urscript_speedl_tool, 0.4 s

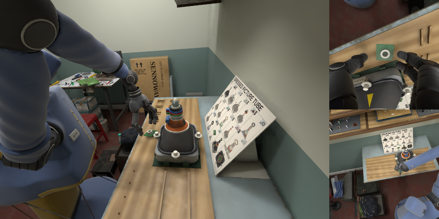R -129 456 676, 19 98 -7, 54 -4 84, 76, tips 0 -56 177, 15 43 174, -15 42 173. Base. Camera 522, -4 48 88, 100 8 0

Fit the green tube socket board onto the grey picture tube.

speedl(in_tool([0.000, 0.000, 0.000, 0.00, 0.00, 0.00]), a=5)
rq_move(173)
set_thumb([0.000, 0.037, -0.037])
set_index([0.000, -0.019, -0.020])
set_middle([0.000, -0.018, -0.018])
set_base([0.000, 0.000, 0.000])
